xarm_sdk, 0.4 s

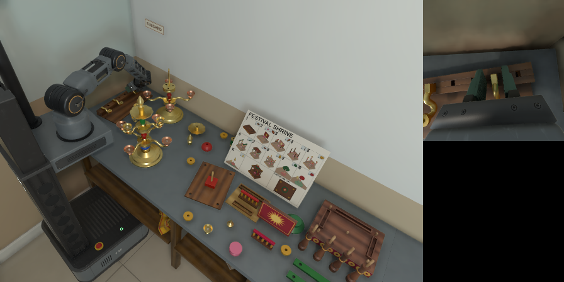R 558 313 819, -16 71 -69, 98 22 0, 31. Base. Camera -260 -1022 1879, 57 43 -70, 67 -73 9
arm.set_servo_cartesian([558.3, 312.8, 819.2, -179.9, -46.4, 102.7])
arm.set_gripper_position(285)
base.move(0.0, 0.0, 0.0)

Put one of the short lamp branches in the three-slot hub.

arm.set_servo_cartesian([558.2, 312.8, 819.3, -180.0, -46.3, 102.7])
arm.set_gripper_position(4)
